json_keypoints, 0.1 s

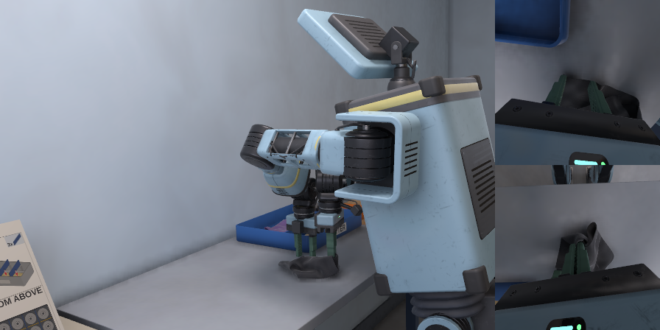R 265 -32 62, 0 0 -100, -20 98 0, 2. L 389 -93 22, 0 -1 -100, -99 11 0, 42. Base. Camera -451 1272 534, 60 -78 -14, -79 -60 -5
{"right": {"points": [265.1, -32.3, 182.5, 266.8, -42.6, 62.4, 262.3, -21.0, 62.5]}, "left": {"points": [389.6, -92.1, 141.6, 358.5, -89.5, 21.7, 420.3, -96.3, 21.6]}, "base": [0.0, 0.0, 0.000]}

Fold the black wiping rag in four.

{"right": {"points": [265.1, -32.2, 182.6, 266.7, -42.5, 62.5, 262.3, -21.1, 62.6]}, "left": {"points": [389.8, -92.0, 136.4, 358.8, -89.4, 16.4, 420.6, -96.2, 16.4]}, "base": [0.1, -0.1, 0.000]}
